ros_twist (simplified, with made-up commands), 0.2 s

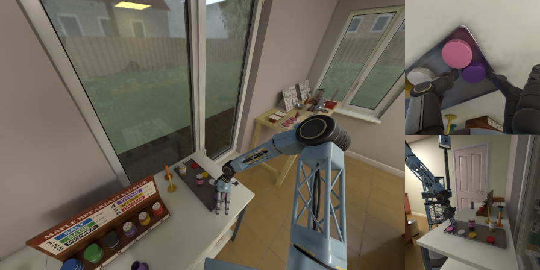R 576 202 32, -9 21 -97, -97 -25 4, 60, tips 0 -43 176, 30 125 157, 0 41 178, -30 124 157. Base. Camera 27 218 929, 81 14 -57, 17 -99 0

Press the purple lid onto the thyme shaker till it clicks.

twist: {linear: {x: 0.001, y: -0.003, z: -0.004}, angular: {x: 0.00, y: 0.00, z: 0.00}}
gripper: {position: 0.060}
thumb: {thumb_x: 0.000, thumb_y: 0.000, thumb_z: 0.000}
index: {index_x: 0.000, index_y: 0.000, index_z: 0.000}
middle: {middle_x: 0.000, middle_y: 0.000, middle_z: 0.000}
ring: {ring_x: 0.000, ring_y: 0.000, ring_z: 0.000}
cmd_vel: {linear: {x: 0.000, y: 0.000}, angular: {z: 0.00}}
